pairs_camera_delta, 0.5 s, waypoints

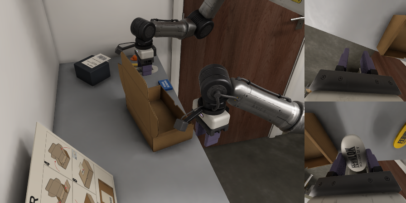R -33 -138 1111, 1 78 62, -32 -59 74, 54. L 151 94 736, 1 79 62, -42 -56 72, 34. Base. Camera 686, -1 -78 -62

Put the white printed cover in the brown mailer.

R: position x=+23 y=+93 z=-116 rotation rx=-0.3 ry=-4.3 rz=-3.3 grip=-10 | L: position x=+0 y=+0 z=+0 | base forward=+0 left=+0 turn_left=+0.0
